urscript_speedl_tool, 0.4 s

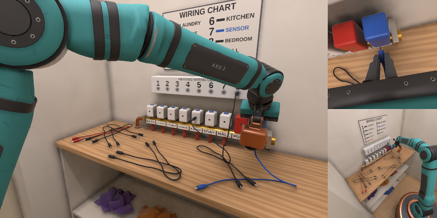R 342 238 620, 28 84 46, 86 0 -51, 12. Camera 366, -1 25 97, 100 2 0

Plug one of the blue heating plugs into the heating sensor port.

speedl(in_tool([0.017, 0.003, 0.010, 0.01, 0.02, 0.01]), a=5)
rq_move(254)
